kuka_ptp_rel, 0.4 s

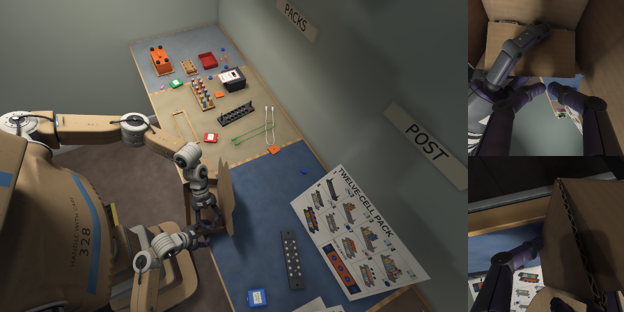R joints 17 13 -72 101 55 -66 -59, 411 -100 874, 68 6 -73, 13 97 21, 28, tips 0 -10 147, 0 35 150. L joints 71 -2 -85 54 -53 9 -44, 419 -97 949, -6 -64 -77, 100 -9 0, 2, tips 0 11 144, 0 -8 145. Torso joints 602. Base. Camera 382 -320 1869, 24 44 -86, 90 -43 3

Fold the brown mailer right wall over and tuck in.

R: PTP_REL {A1 1.04, A2 -0.54, A3 -1.26, A4 -0.73, A5 1.81, A6 -1.23, A7 -1.15}
R: GRIP(12.7)
L: PTP_REL {A1 -0.81, A2 -0.39, A3 -0.80, A4 -1.65, A5 0.92, A6 0.64, A7 -1.19}
L: GRIP(0.0)
L: SET_thumb({thumb_x 0.0, thumb_y -27.7, thumb_z -16.6})
L: SET_index({index_x 0.0, index_y 37.3, index_z -27.5})
